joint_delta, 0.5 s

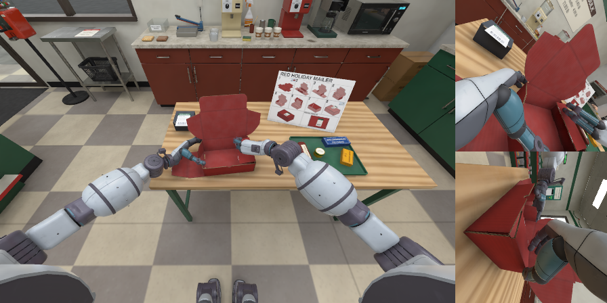R joints 27 38 -34 111 48 -33 -72, 674 -97 101, 83 5 -56, -1 100 8, 46, tips 21 24 153, 30 91 155, 6 91 154. L joints 31 48 -46 95 122 -15 11, 645 119 66, 4 -97 -23, -98 -8 17, 119, tips 25 32 141, 30 -148 141, 5 -148 142. Torso joints 544. Base. Head 0 52. Camera 134 0 716, 62 0 -79, 0 -100 0

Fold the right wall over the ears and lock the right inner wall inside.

R503500501501499497500501t500500500i500500499m500500500 L474479537495505489454500t482500498i500500500m500501501 T499 B500500500
